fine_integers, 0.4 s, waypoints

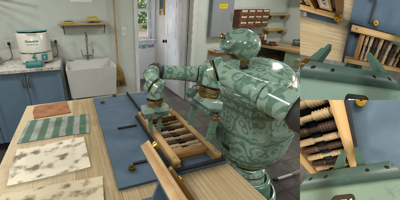R 505 -61 937, -1 0 -100, 100 0 -1, 27. L 423 163 1044, 20 0 -98, 0 -100 0, 110. Base. Camera 803 748 1420, -30 -88 -37, -94 33 -1
50452,-6086,93701,-22231,-22168,100,2694,42251,16272,104352,-31237,45,-3225,11000,0,0,0

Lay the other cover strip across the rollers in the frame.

50648,-6090,93002,-22245,-22169,83,0,42265,16269,104343,-31242,44,-3223,11000,3,-13,-1
